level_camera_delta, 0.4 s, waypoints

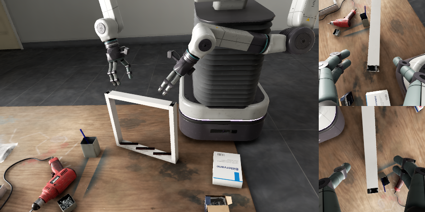R -194 400 901, 21 95 -24, -44 -12 -89, 90, tips 0 -54 146, 12 53 147, -12 52 146. L 10 400 796, -56 81 16, 43 12 90, 89, tips 0 54 145, 12 -53 146, -12 -53 147. Camera 838, -4 53 85, 100 7 0

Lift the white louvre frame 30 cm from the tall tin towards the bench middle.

done
